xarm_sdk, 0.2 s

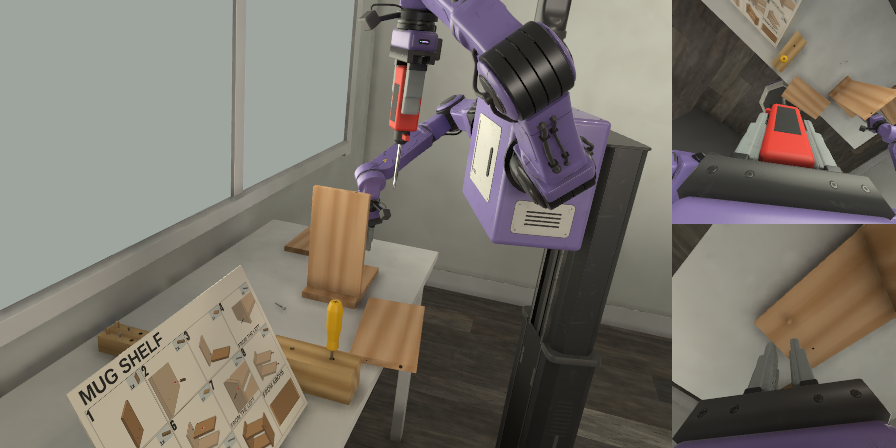R 341 -379 846, 1 0 -100, 71 71 0, 20. L 310 153 1335, 2 -1 -100, 27 -96 2, 46. Base. Camera 392 1138 1458, 2 -94 -34, -100 -5 7
right.set_servo_cartesian([341.0, -378.6, 846.0, 179.8, 0.5, 135.1])
right.set_gripper_position(182)
left.set_servo_cartesian([310.0, 152.8, 1334.5, 178.9, -0.9, 15.6])
left.set_gripper_position(416)
base.move(0.0, 0.0, 0.0)

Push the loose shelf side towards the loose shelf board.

right.set_servo_cartesian([344.4, -380.1, 843.1, 179.9, 0.1, 135.1])
left.set_servo_cartesian([318.3, 149.8, 1333.4, 179.2, -0.4, 15.6])
left.set_gripper_position(326)
base.move(49.5, -1.9, -5.0)
